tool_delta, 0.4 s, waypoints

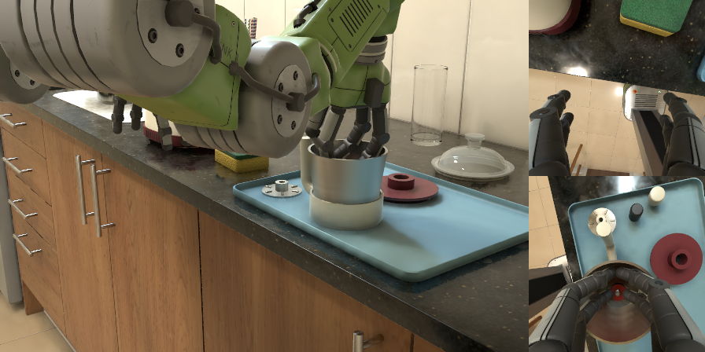R 102 250 855, -11 97 23, 91 0 42, 0, tips 19 -8 146, 18 6 146, -18 16 147, -18 -13 147. L -191 256 1051, 0 100 0, 68 0 -73, 126, tips 18 74 147, 18 -74 147, -18 -74 147, -18 74 147. Base. Camera 333, 0 30 95, 100 1 0

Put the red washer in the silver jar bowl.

R500500500500500500521t500492501i500515501m500501500r500495499 L500500500 B500500500
